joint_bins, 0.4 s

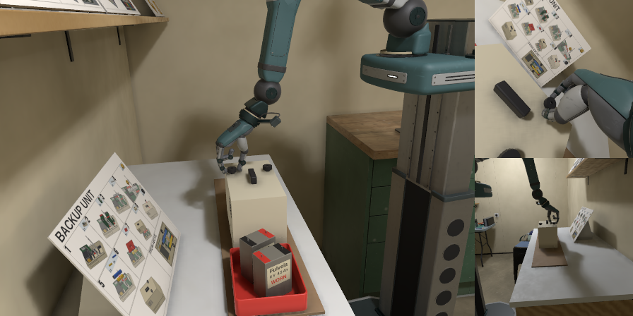R joints 0 55 113 -25 -2, 583 17 185, 1 -2 -100, 100 4 1, 16, tips 15 26 124, 16 69 125, 6 44 70. Torso joints 952. Camera 785 1007 587, -20 -92 -35, -97 23 -5

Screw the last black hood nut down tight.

128 128 128 128 128 4 119 137 128 136 120 128 128 128 128 128
